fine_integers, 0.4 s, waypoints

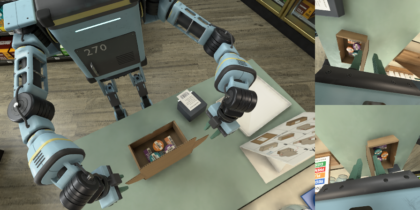R 620 -112 1022, -4 31 -95, -99 -14 0, 32. L 567 267 1023, 5 -30 -95, 99 14 0, 31. Base. Camera 730 31 1703, -46 11 -88, 35 93 -7
62046,-11224,102242,-21984,19103,3468,3234,56723,26650,102332,18913,21860,-2889,3140,0,0,0

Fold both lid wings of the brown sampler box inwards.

62120,-10089,98750,-21984,19102,3470,3234,57119,25708,98762,18921,21856,-2891,3140,10,22,-1
